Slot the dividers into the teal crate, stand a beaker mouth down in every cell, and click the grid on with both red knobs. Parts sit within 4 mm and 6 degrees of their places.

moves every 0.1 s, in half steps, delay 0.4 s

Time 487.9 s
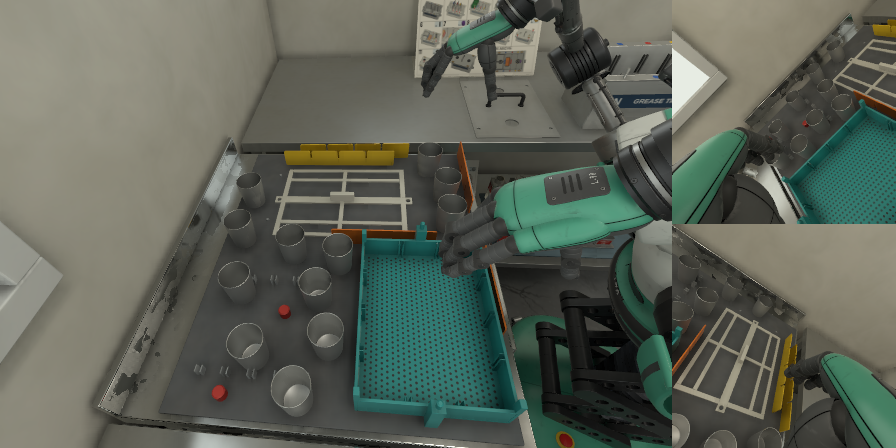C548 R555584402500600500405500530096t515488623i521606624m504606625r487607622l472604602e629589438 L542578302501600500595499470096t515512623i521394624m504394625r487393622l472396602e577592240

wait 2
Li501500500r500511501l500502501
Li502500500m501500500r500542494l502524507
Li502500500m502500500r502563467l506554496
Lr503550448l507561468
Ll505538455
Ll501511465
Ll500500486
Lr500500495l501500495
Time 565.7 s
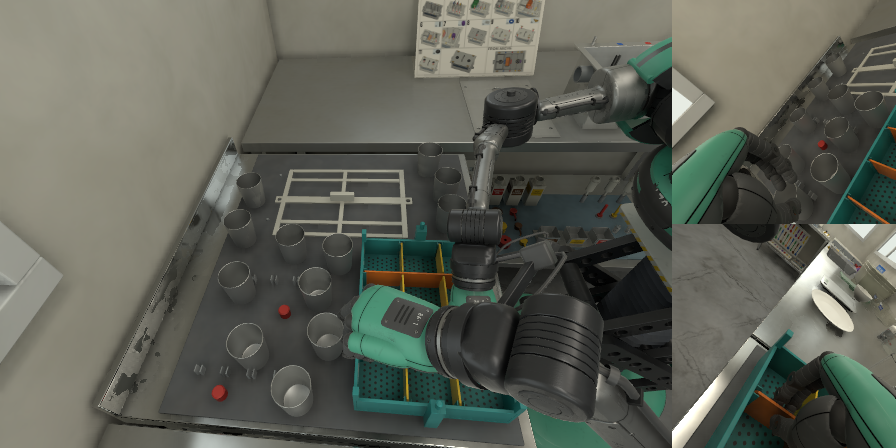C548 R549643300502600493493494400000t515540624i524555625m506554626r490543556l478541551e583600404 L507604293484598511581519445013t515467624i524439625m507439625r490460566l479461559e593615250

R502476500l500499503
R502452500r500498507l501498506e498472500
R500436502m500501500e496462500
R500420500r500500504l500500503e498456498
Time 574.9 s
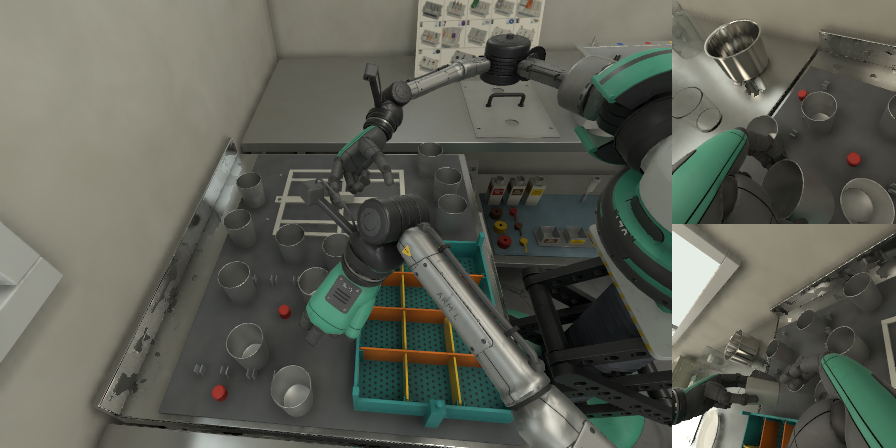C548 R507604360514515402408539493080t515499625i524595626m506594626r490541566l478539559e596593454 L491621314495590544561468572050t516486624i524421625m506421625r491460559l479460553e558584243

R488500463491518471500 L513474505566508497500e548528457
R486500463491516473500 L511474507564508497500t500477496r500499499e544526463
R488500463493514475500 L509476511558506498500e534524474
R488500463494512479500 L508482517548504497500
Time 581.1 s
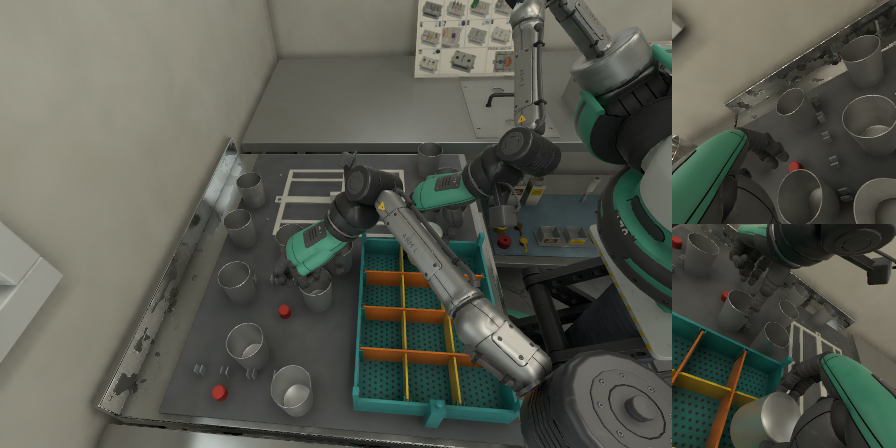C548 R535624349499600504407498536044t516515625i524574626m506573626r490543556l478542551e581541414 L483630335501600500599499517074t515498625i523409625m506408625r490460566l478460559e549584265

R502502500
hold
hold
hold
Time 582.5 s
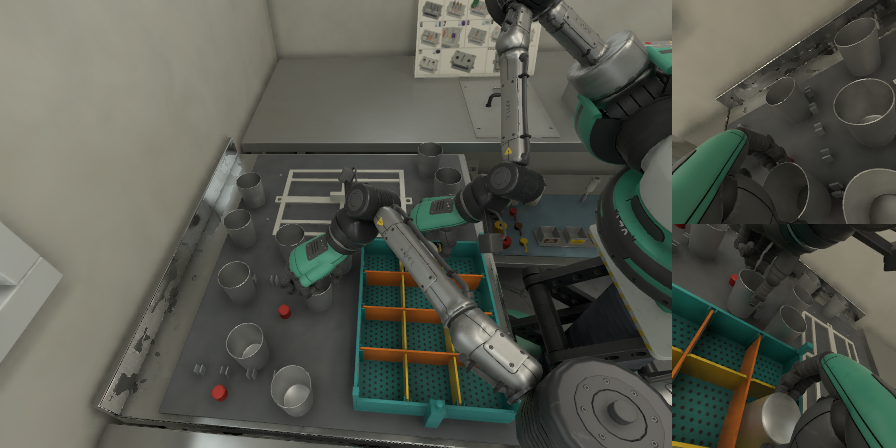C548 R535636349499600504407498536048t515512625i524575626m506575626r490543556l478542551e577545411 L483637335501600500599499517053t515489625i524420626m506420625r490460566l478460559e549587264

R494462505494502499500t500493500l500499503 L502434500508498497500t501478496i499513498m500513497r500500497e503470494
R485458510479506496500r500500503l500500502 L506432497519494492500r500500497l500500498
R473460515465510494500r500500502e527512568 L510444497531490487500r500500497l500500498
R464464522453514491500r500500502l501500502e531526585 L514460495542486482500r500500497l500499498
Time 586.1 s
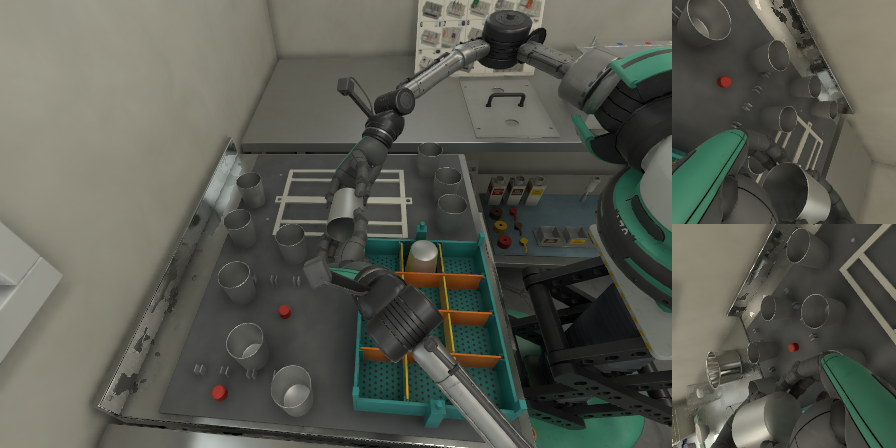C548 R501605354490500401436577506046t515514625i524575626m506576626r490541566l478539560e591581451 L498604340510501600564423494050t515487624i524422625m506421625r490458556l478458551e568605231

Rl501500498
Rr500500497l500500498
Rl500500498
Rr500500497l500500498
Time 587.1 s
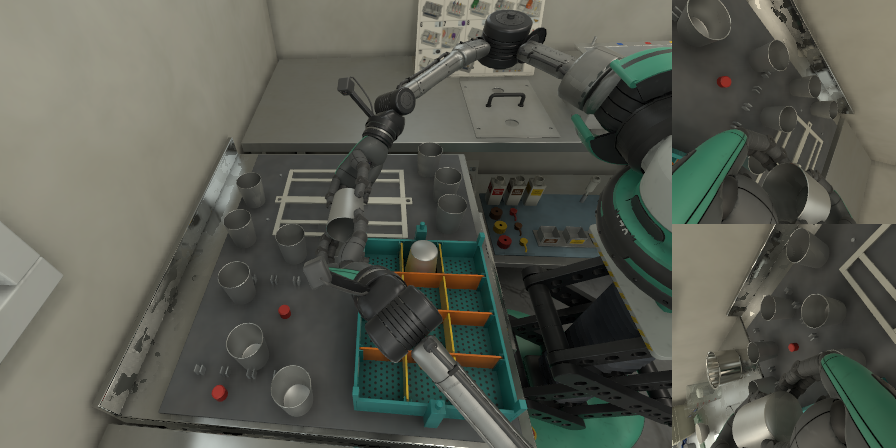C548 R501604354490500401436577506044t515517624i524575626m506576625r490540559l479540554e591581451 L498605340510501599564423494050t515487624i524422625m506421625r490458556l478458551e568605232

Lt500502500i500497500m500497500r500499500
R501498506t502522495r500501499 L499498494t500507500i500492500m500492500r500500503l500501503
R504500516 L500498484t500510500i500490500m500490500r500501503
R506500519502498502500 L498498476498500500500t500506500r500501507l501502506
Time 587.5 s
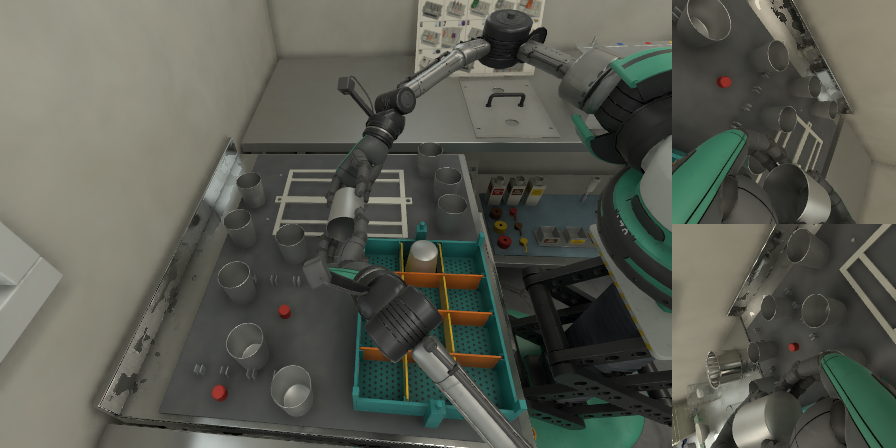C548 R501604354490500401436577506044t515517624i524575626m506576625r490542557l478541552e591581451 L498604340510501600564423494055t515490624i524420625m506420625r490459556l478458551e568605232

R509500509504496504500 L495500474494502503500l500501503
R517502490513490509500 L489502469486506505500r500500503l500500503
R527504469524482518500e491476491 L484506461477508510500r500500502l500500502
R539504448535472525500 L479508454465512516500r500500502e490470501
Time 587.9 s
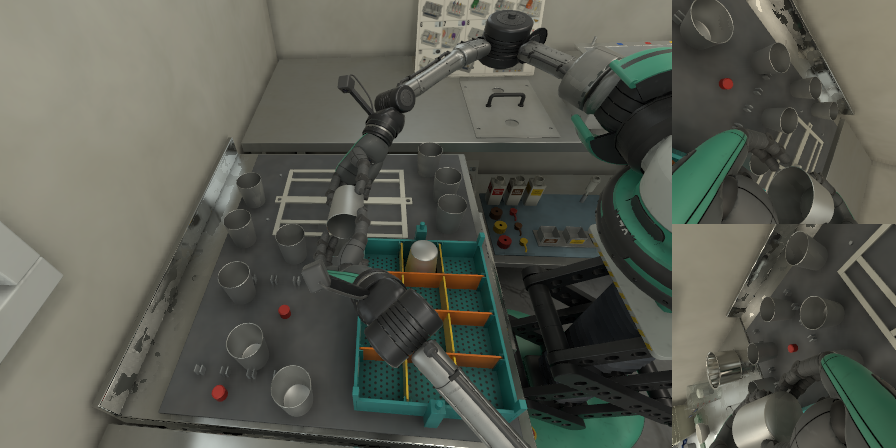C548 R501604356490500401436577506043t515516624i524575626m506575625r490543556l478541551e592581451 L498604338510501600564423494069t515496624i524412625m506412625r490459558l478459553e569605231

R545506431541468528500 L477512452458514518500r500500502e486468505
R548508423545466528500 L473508451454516521500r500500502l501500501
R548508421545466530500 L473514455452516521500
R550508420545466530500 L473512455452514521500
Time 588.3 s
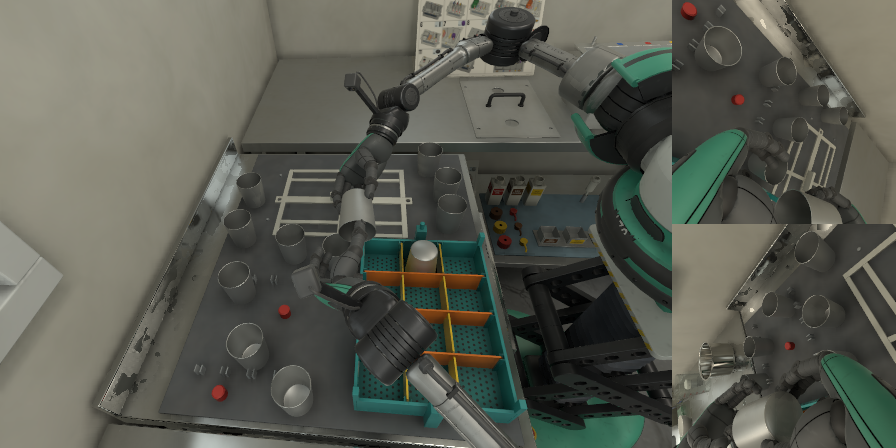C548 R505605353498511401429570509043t515516624i524575626m506575625r490543556l478541551e592580451 L496606331514513598567426501075t515499624i524409625m506409625r490460564l478460558e569603230

R550508420545466530500 L475512454452514521500l500501501
R552508418545466530500e467436435 L475512454452516521500
R552506416545466532500 L475514454452516521500
R554508416545466532500 L475516456454516521500
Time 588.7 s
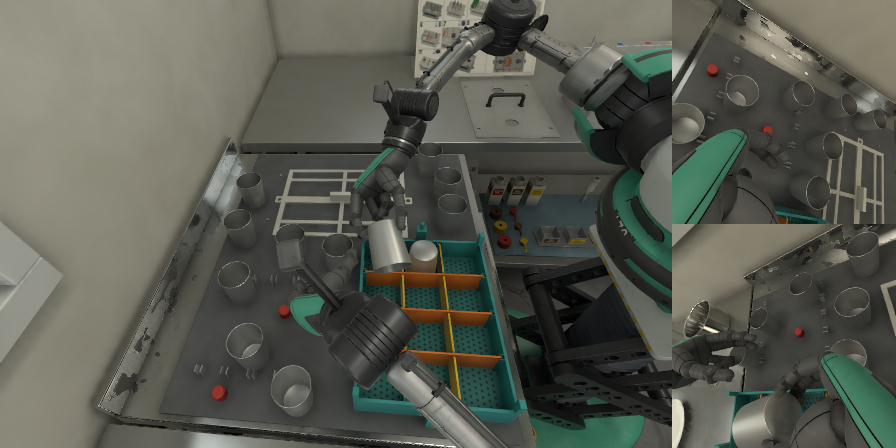C548 R515608339516542410414551509043t515516624i524575626m506575625r490543556l478541551e587571445 L491610321520545587578438514075t515499624i524409625m506408625r490460566l479460559e566597232

R554510418545466530500 L477516456454514521500
R554510418543466530500e479444398 L477516456452514521500
R554510418543466530500e487446391 L478516458452514521500
R554510416545466530500e494448382 L478516458452516521500
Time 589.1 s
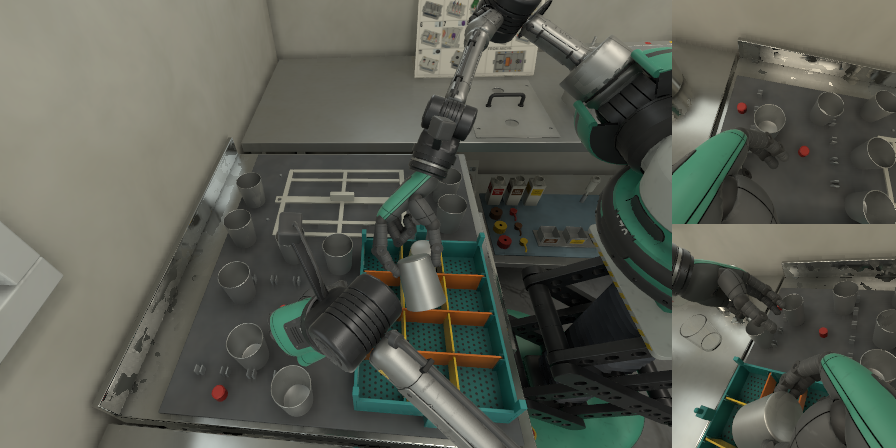C548 R526611323522571433405530500043t515516624i524575626m506575625r490543556l478541551e580559433 L486613310520573565587456523075t515499624i524409625m506408625r490460566l478461560e564593235

R556510416545466530500e501456377 L478516458454516521500
R554514420541468528500e508466379 L480520460456514519500
R551520428537470526500e507484391 L482526464460512518500
R539520446528476521500e500502418 L487524473469510513500
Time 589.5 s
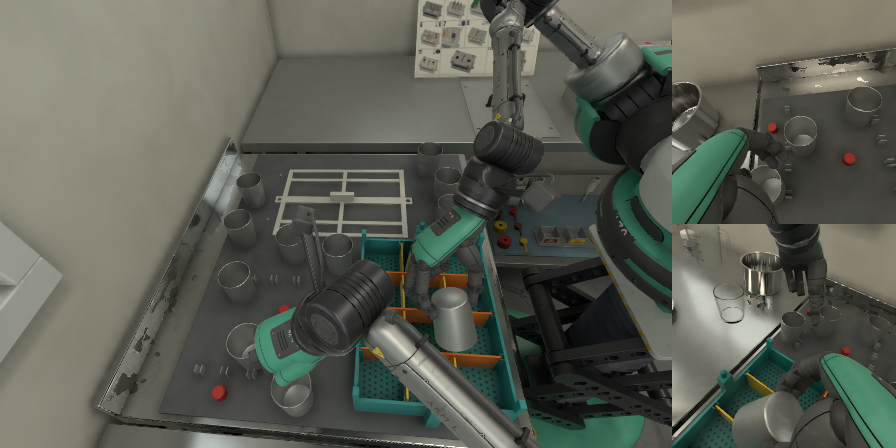C548 R536614308518592464402512483043t515516624i524575626m506575625r490543556l478541551e576547413 L481618300514592536594477524075t515499624i524409625m506408625r490460566l478461560e562590236

R525520465519486512500e493514448 L492522485481506508500
R511516485509494505500e491514475 L495516494
R504506496e495508490 L498508500496502502500
R502500500
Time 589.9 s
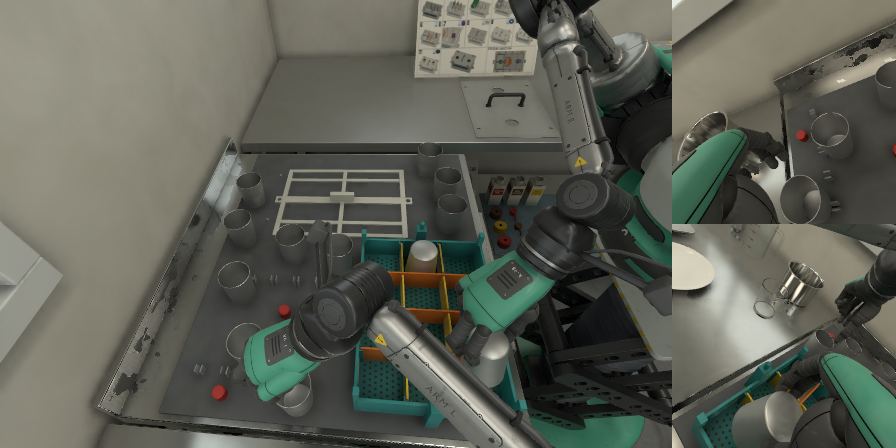C548 R546618294504600494407501464043t515516624i524575626m506575625r490543556l478541551e577541389 L476622291503600506598496518075t515499624i524409625m506408625r490460566l478461560e562588237

hold
hold
R500518500502498502500e487516495 L502512500502498500500
R498540498504498504500e475534493 L502526502
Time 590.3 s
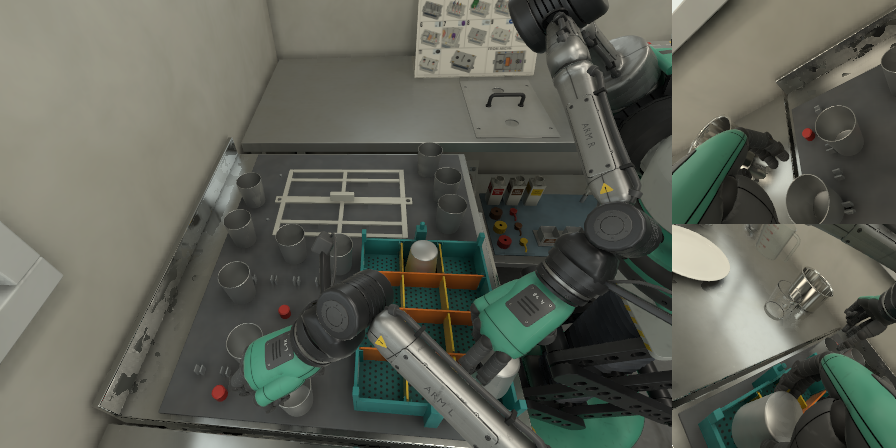C548 R548621291500600500408500460043t515516624i524575626m506575625r490543556l478541551e576543382 L475625290501600499599499516075t515499624i524409625m506408625r490460566l478461560e562589236

R500564498e463556490 L502544502
R500572498e459566494 L500552500
R500558500e467558495 L500546500
R500536502e480538500 L500532500
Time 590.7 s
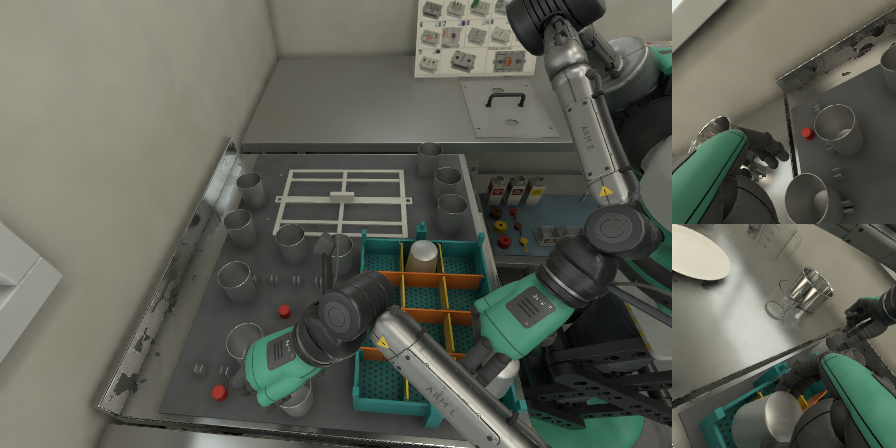C548 R548623291499600501409500459043t515516624i524575626m506575625r490543556l478541551e575544382 L476626290501600500599499517075t515499624i524409625m506408625r490460566l478461560e562589236

R500514502e490520501 L502516500
L502504500
hold
R502500500
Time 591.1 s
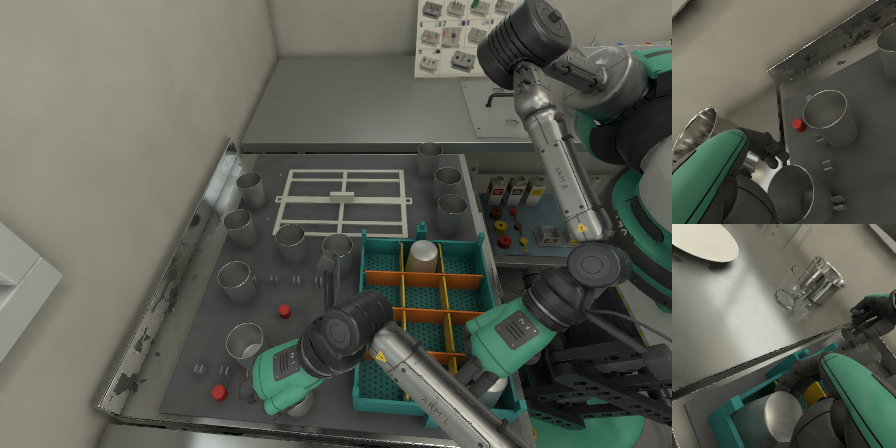C548 R548635290499600502409499459043t515516624i524575626m506575625r490543556l478541551e568555381 L476636290501600500599499517075t515499624i524409625m506408625r490460566l478461560e562592236

hold
Rt501512498i499495499m500494498 L500500500t500494500i500506500m500506500
R500500500t499500500i500499500m500499500e496510498 Lt500488500i500511500m500511500
R500502500t500499500i500501500m500501500e494512503 L500500500t500487500i500512500m500512500
Rt500499500i500502500m500502500e496508502 L500500500t500488500i500512500m500512500
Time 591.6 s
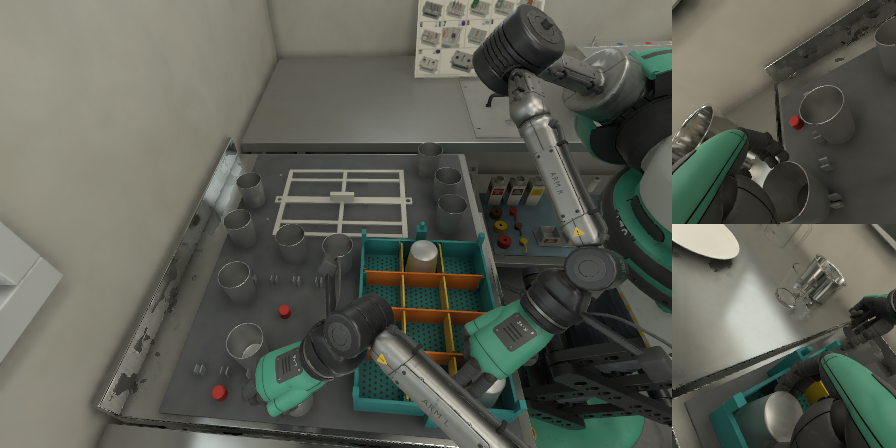C548 R548636291498600502409499459043t515516624i524575626m506575625r490543556l478541551e566558381 L476637290501600500599499517075t515499624i524409625m506408625r490460566l478461560e563593236

Rt500499500i500503500m500502500 Lt500495500
Rt500498500i500503500m500503500 Lt501493500i499502500m500502500r500500499l501500499
R500492500t500493500i500508500m500508500r500500503l500499501e498502504 L502494500t502484498i499504499m500504498r500500497l501500497
R500482500t500489500i500513500m500513500r500499504l501498505e497506506 L502482500t502476496i499508498m500508497
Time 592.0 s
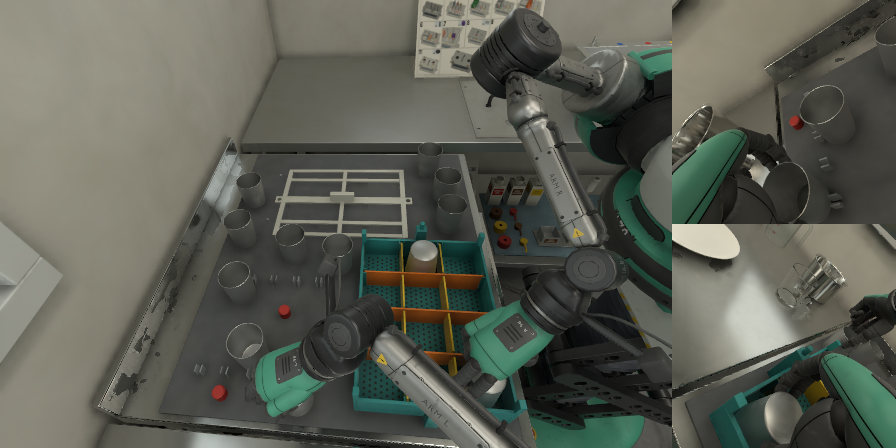C548 R548636290498600502409499459047t515514624i524576626m506576626r490543556l478541551e566559381 L476637290501600500599499517054t515488624i524419625m506419625r490460566l478461560e563593236

R497470506496502500500t500488500i499514500m500514500r500498507l500499504e492512523 L504464502504500502500t501479497i499510499r500500497l501500497
R492458517488504497500l500499503e487522550 L511450507512500501500t501478496i499513498m500513497r500500497l501500497
R481454534475508494500r500501503l500500502e486528582 L519446512524502498500r500500497
R471458551463514490500r500500502 L530452519538502498500r500500497l500500498
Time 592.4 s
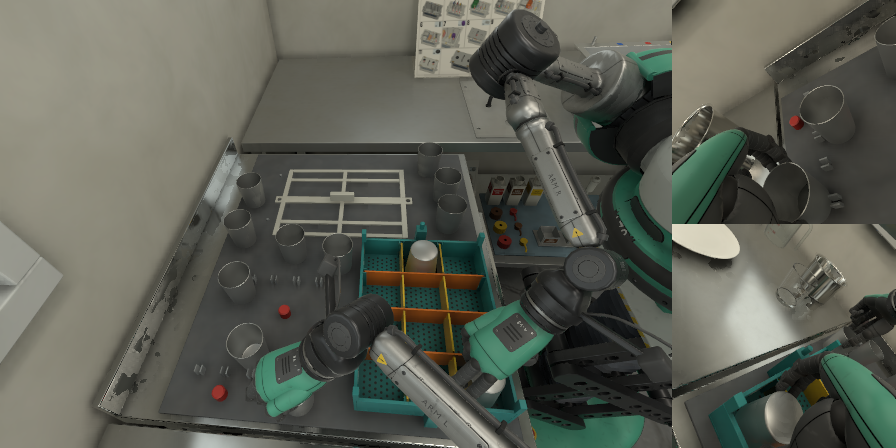C548 R548636291498600502409499459058t515509624i524582626m506583626r490542558l478541552e566559382 L476637290501600500599499517052t515487624i524420625m506420625r490460564l479461558e563593236

R464466564452518487500r500500502l501500502 L538464520548502497500i498512499r500500497l500500498
R461470570446518485500 L543470524554502496500
R459472571444518486500r500499501l500500502 L543470524556504496500e546506457
R459472571444518486500r500499501 L545472526556502496500r500499498l500499499
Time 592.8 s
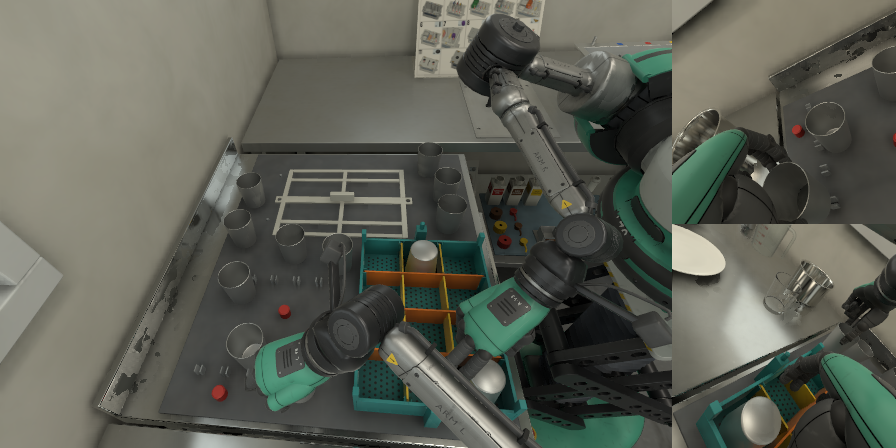C548 R546628294501600490407497463079t515499624i523594626m506594626r490541563l478540556e563563391 L478627292501599511599497516051t515486624i525421625m506420625r490460561l479461555e564591234

R459474571446520485500l500500501e548556612 L545474526556502496500
R461474570444520486500e557554601 L545474526558502496500
R461474570444520486500 L545474526558504496500r499499499l500499499
R461474570444518488500 L545474526556504496500
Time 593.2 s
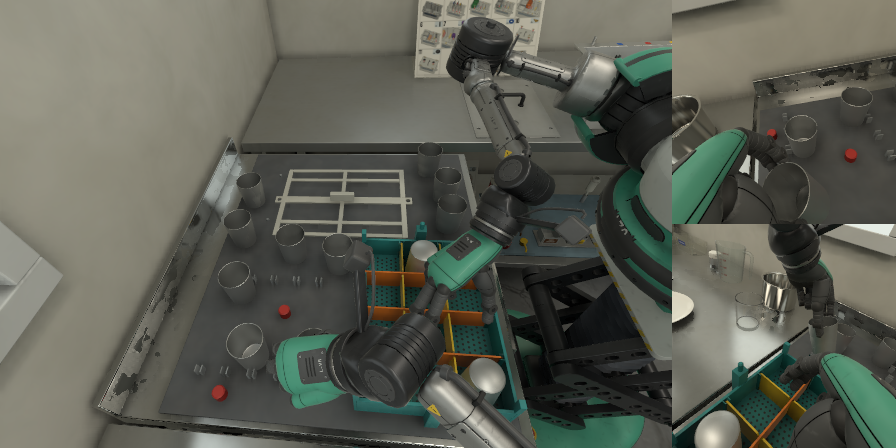C548 R539622305506591459403495475080t515499624i523594626m506594626r490541565l479539558e566572417 L485622297503591542599491513051t515487624i524421626m506421625r491460558l479461553e572593225

R461476568444518488500 L543476528556504496500
R461478568444520486500 L543478530556504496500m500511498r500498499l500499499
R461478566444520486500 L543478530558502496500
R461476566444520486500 L545478530556502496500
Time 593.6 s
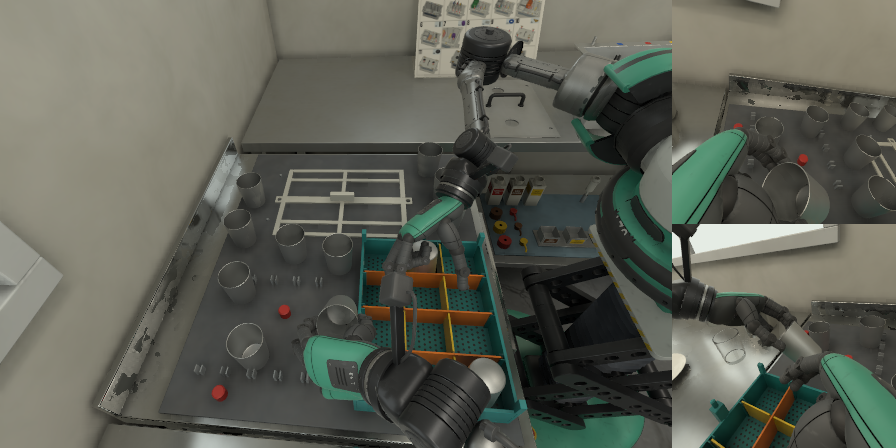C548 R530616318506568427401498490080t515499624i523594626m506594626r490540566l478539559e577583438 L494616304505568573599485507051t515487624i524421626m506421625r490459557l479460552e583594218

R464478558448518487500 L541478530552502497500
R468480543455514489500 L536482535546502497500
R476486523465510492500 L527488531536502496500
R483492508479508494500 L517492526522502498500
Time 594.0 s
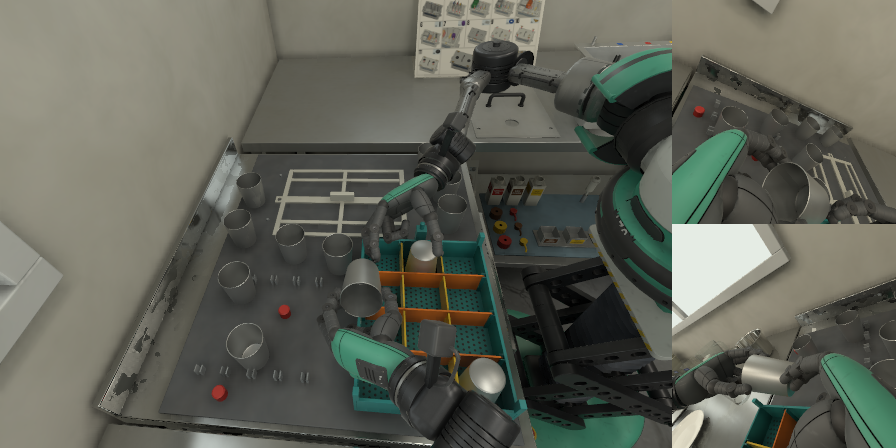C548 R521609332499531405400508504080t515499624i523594626m506594626r490540566l478539559e589595449 L504609311508531595598482497051t515487624i524421626m506420625r490457556l478458551e591596214

R492496499490504497500 L508494517
R498496496496502500500 L505496510504500500500
hold
hold
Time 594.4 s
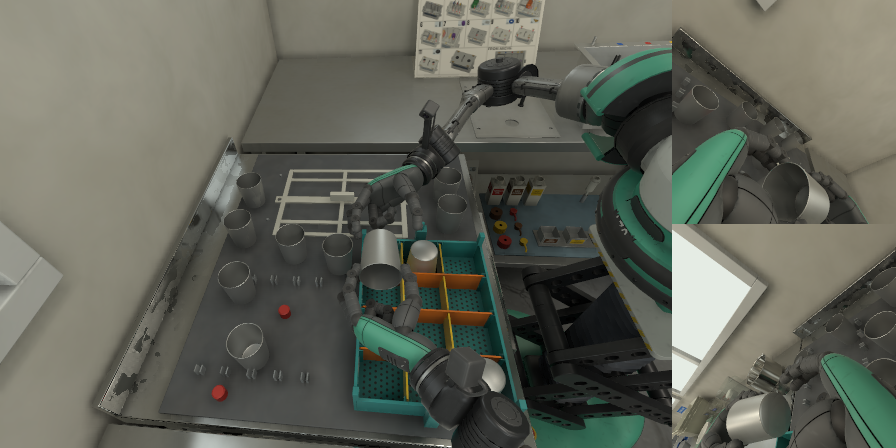C548 R515605340491503400402517509080t515499624i523594626m506594626r490540566l478539559e596606452 L511605318509503600598482491051t514486624i524421626m506420625r490457556l478458550e594600213

hold
hold
hold
R499504486496500500500t500506500i500496500m500495500
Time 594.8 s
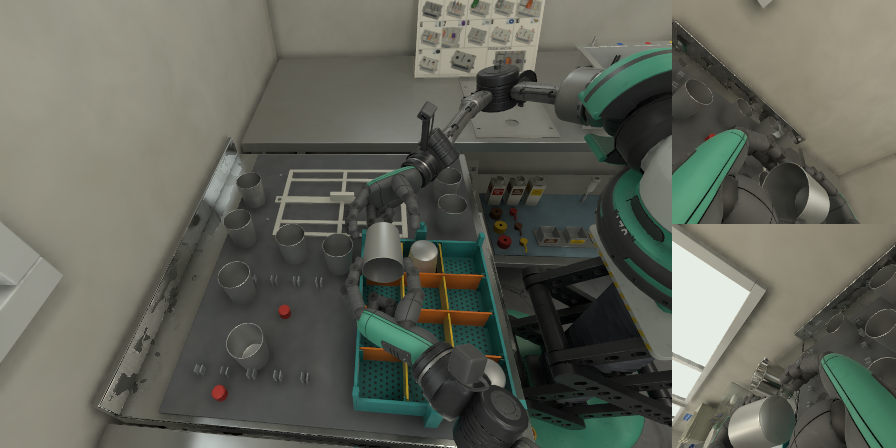C548 R514604340490500401402518510080t515499624i523594626m506594626r490540566l478539559e596609451 L512605319509500600598482491051t514486624i524421626m506420625r490457556l478458550e594601213

R497508474492500501500t500511500i500490500m500489500
R497508474492500501500t500512500i500489500m500488500
R496502484496500500500t500511500i500490500m500488500
R499498494t500511500i500489500m500488500
Rt500510500i500489500m500488500
Rt500501500i500488500m500491500
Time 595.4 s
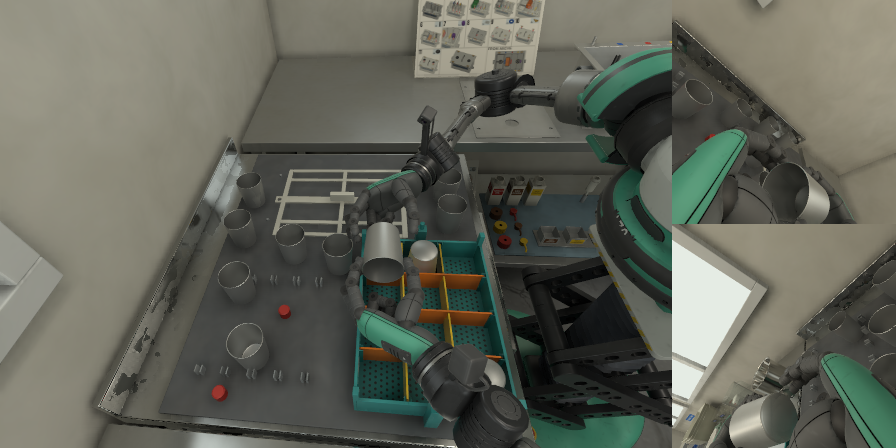C548 R514605337490498401402518510070t515505624i523589626m506589626r490540566l478539559e594613449 L512605319509501600598482491051t514486624i524421626m506420625r490457556l478458550e594601213

Rt500503499i500498499m500498498
Rt500513498i499497499m500495498r500501498l501500498
Rt501523496i499494498m500493497r500500497 Lt501488499i499505499m500505499
R502498500t501522496i499491498m500490497l501500497 L500498500t500499500i500499500m500499500
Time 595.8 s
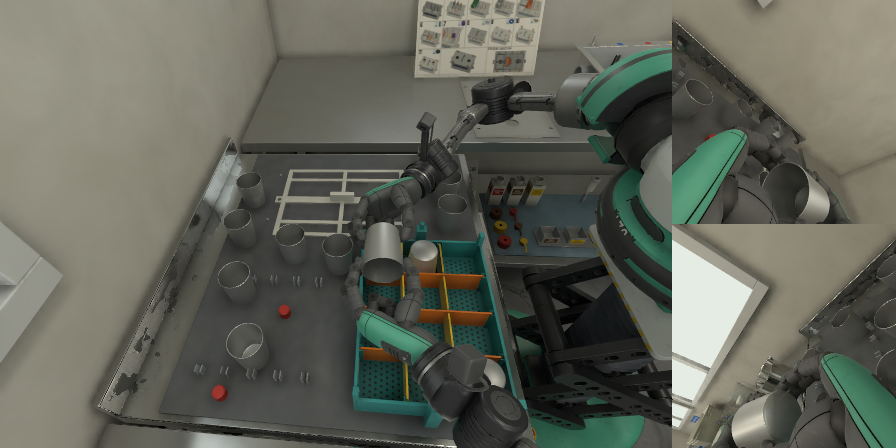C548 R513605335490496401402518509046t515515625i524577626m506576626r490540566l478539559e594615447 L512605319509501600598482491051t514487624i524421626m506421625r490457556l478458550e594601213

R500496500t501523496i499488498m500487497r500500497 L500496500t500501500
Rt501522496r500500497l500500498 Lt500501500i500499500m500499500
R500498500r500500497l500500498 Lt500502500i500498500m500498500
Rr500500497l500500498 Lt500502500i500497500m500497500
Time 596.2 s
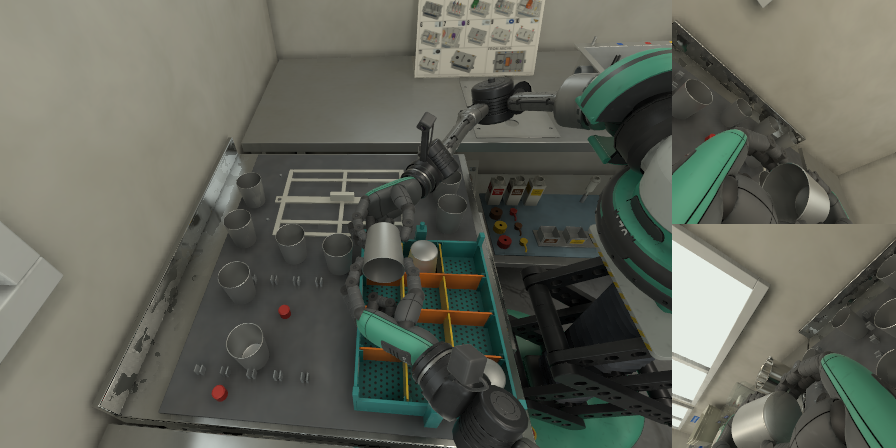C548 R513605335490496401402518509045t515516624i524576626m506576626r490540564l479539558e594615447 L512605319510500600598482491051t514487624i524421626m506421625r490457556l478458550e594601213

R503500506 L500500496t501508500i500491500m500492500r500501504l500501503
R504500516t502523495r500501497l500501498 L499498486t501508500i500490500m500490500
R506500519502500500500 L496500480498502502500r500502507l501502506
R508500515508500499500e508470517 L490500481494504503500l501501503
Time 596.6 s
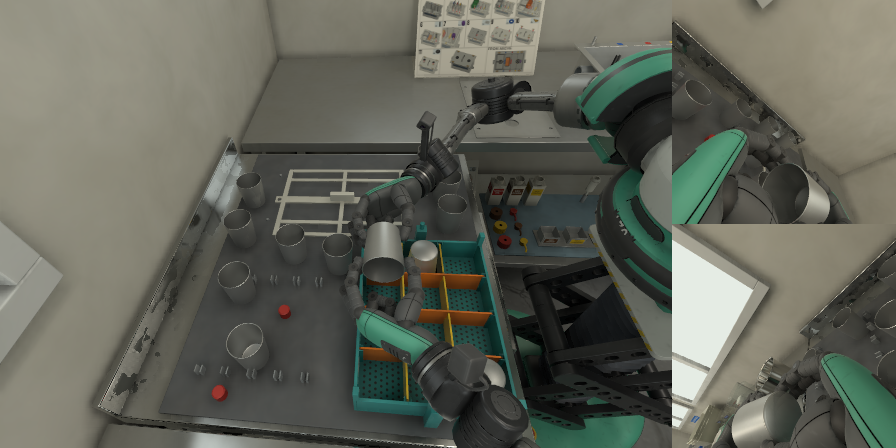C548 R513605335490496401402518509044t515516624i524575625m506575626r491540561l479540555e593615447 L511604319509500600598482491055t514490624i524420626m506419625r490457556l478458550e594601213

R517500508518502498500r499501499l500501499e504456518 L476504484485508508500m500499500r500500503
R526502503532504495500 L458506484471512513500r500500502l500500502
R538504496544504494500 L442510488459514516500r500500502
R545506489554504492500r500501499l500501499 L433512491451516515500
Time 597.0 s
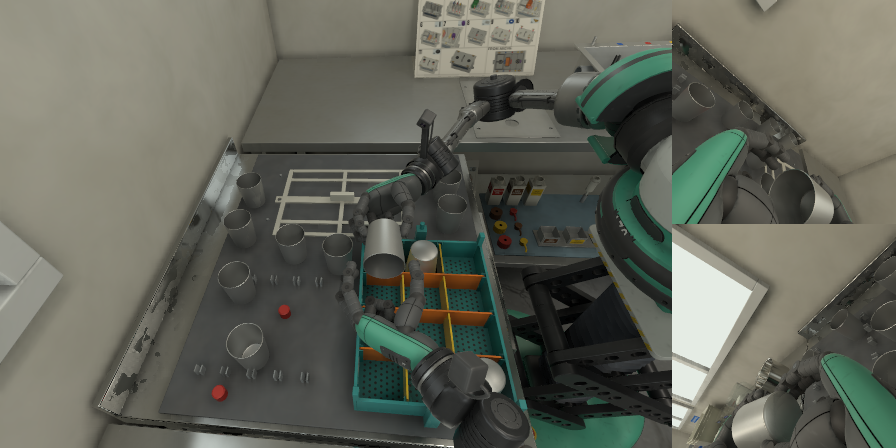C548 R514605337490496401402518509044t515516624i524575625m506575626r491541558l479540552e595614449 L511604317510501600598482491073t515498624i524409626m506409625r490459560l478460554e595601213

R549508485558502494500 L429514493445514514500r500500502l500500502
R548508481560498494500 L427514495443510510500
R548508481560494494500e455442474 L429514497441504510500
R548508481560492494500e450438467 L430514499441500508500
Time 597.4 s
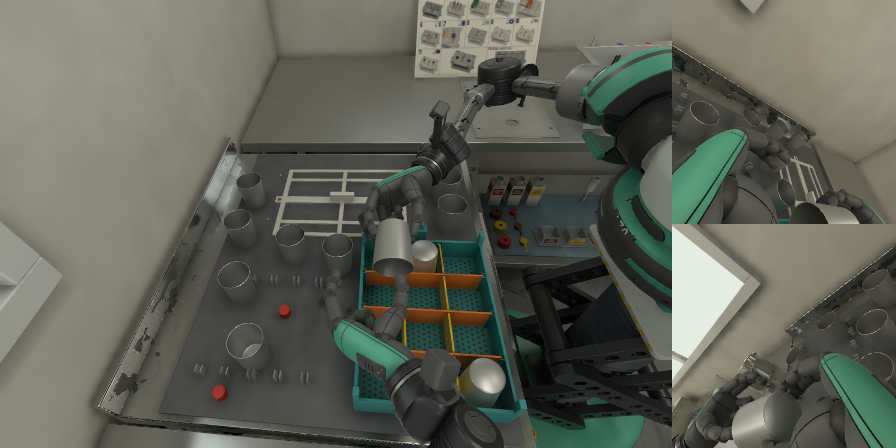C548 R519606338488516402403518515044t515516624i524575625m506575626r490541557l478541552e595604452 L504606314517519597598488486075t515499624i524409626m506408625r490459564l478460557e589602215

R548508481560492496500 L432516499439496508500
R546508479558492496500 L432516499438494506500
R546510477558490496500 L432518499441490508500
R546512477558488498500 L432518501443486508500
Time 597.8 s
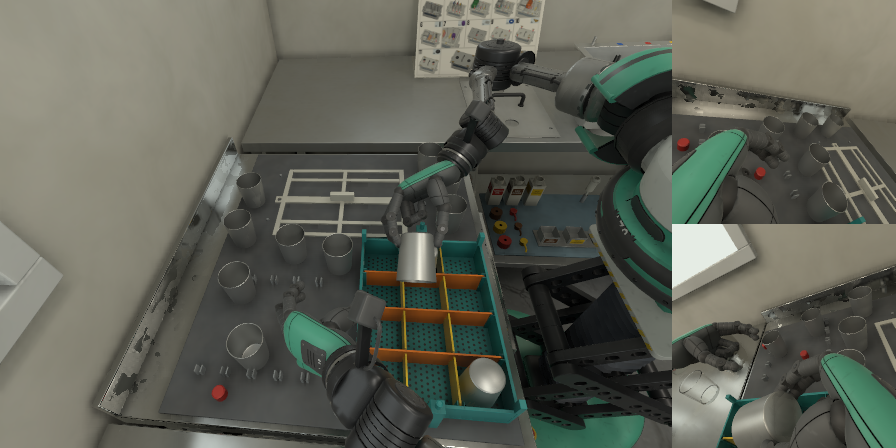C548 R528610335489553416403514521044t515516624i524575625m506575626r490542556l478542551e589593449 L490611312521555581598488482075t515499624i524409626m506408625r490459566l478460559e574600225

R548510479560488498500e449436419 L432520503443482510500
R548510479558488498500e456434408 L432520503443480512500
R546514479556490498500 L438522502447480513500
R542520480548490499500 L444528502453480511500
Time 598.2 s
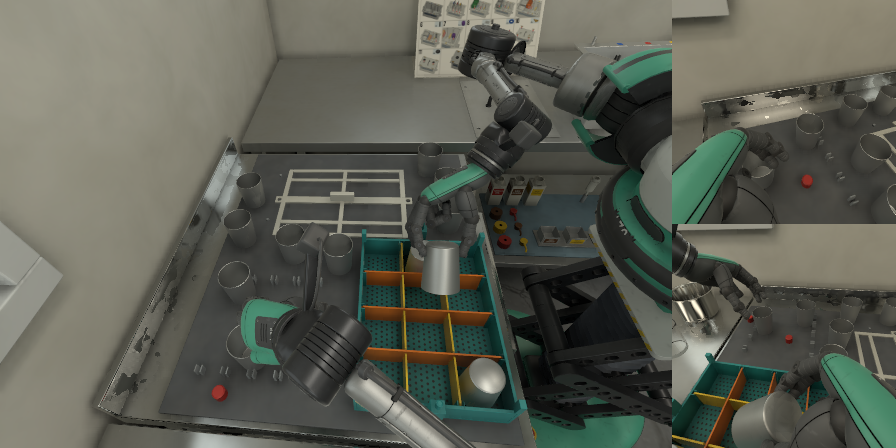C548 R538613333495583444402508520044t515516624i524575625m506575626r490542556l478542551e578582439 L476615310517583552599486491075t515499624i524408626m506408625r490459566l478460559e561593237

R531522485538492500500 L456530503463484510500
R519520490524494500500t503523495m500487496r500501500 L472526503477492506500
R510514495512498499500 L486520503488496505500
R504506498
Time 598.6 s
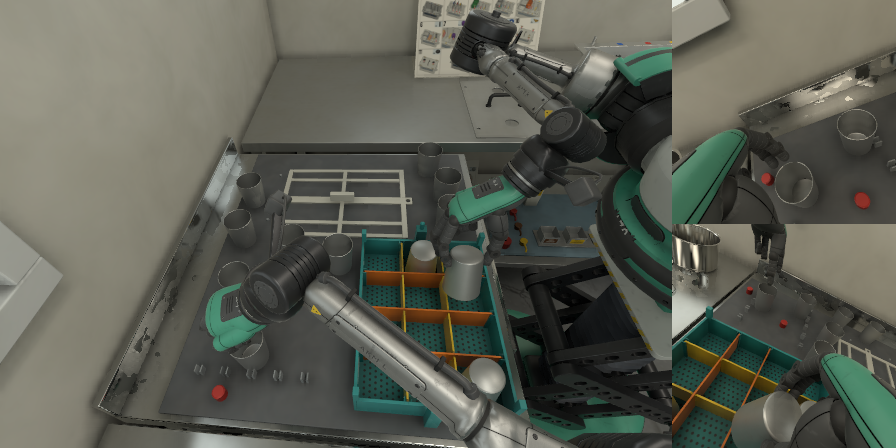C548 R548616330499598481401502514044t515516624i524575625m506575626r490542556l478542551e569570422 L462620309506598519599492508075t515499624i524408626m506408625r490459566l478460559e552586254

hold
hold
hold
hold
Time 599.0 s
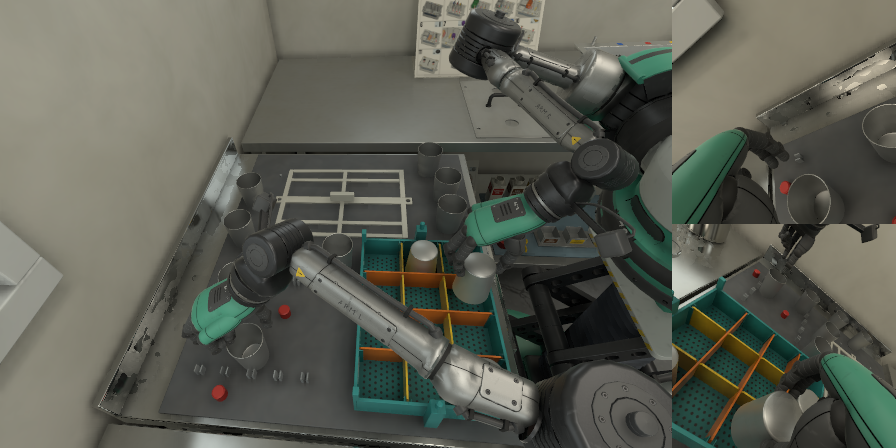C548 R552620328500600500401500511044t516516624i524575626m506575626r490543556l478542551e565566411 L455625308501600500599499516075t515499624i524408626m506408625r490459566l478460559e549585264

R500518500502498502500 L502512500
R500540500 L502528500500500498500e500504498
R500562500504500502500e491516489 L502546500
R500568500 L502552500
R500554500 L502546502
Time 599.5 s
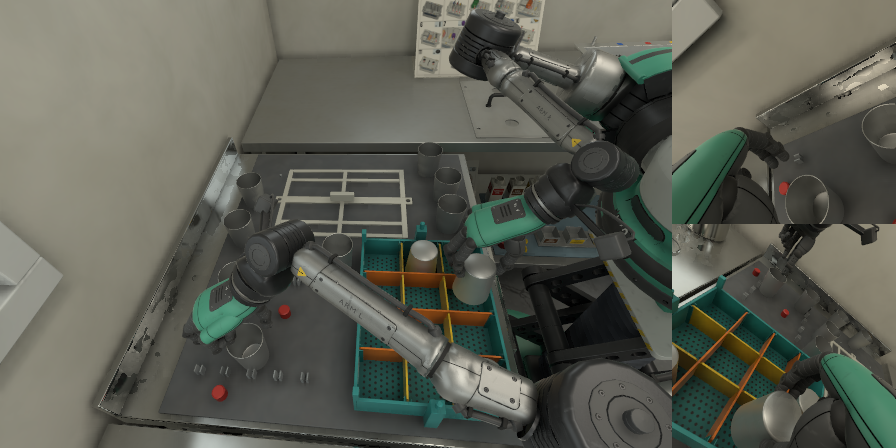C548 R552621328500600500401500511044t517516624i524575626m506575626r490543556l478542551e565567411 L455625308500600500599500516075t515499624i524408626m506408625r490459566l478460559e549585264

R502534500 L502532500
R502514500 L502514502
Rt500523495 L502506500
hold
